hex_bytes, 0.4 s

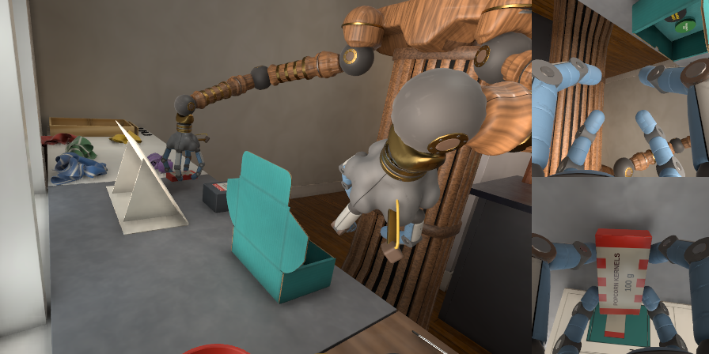R -304 399 1217, 0 100 0, -4 0 -100, 70, tips 0 -45 177, 47 5 178, 5 44 177, -44 -4 177. L 214 199 511, 15 68 72, -78 53 -33, 68, tips 0 43 179, 44 0 179, 0 -44 179, -44 0 179. Base. Camera 1323, 3 29 96, 99 -11 0

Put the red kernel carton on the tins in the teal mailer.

A0286350B7FF8056B4B7C8008008008008008008008008008008008007FB7FE802800800800A65800800800800800800800800800800800800800800800
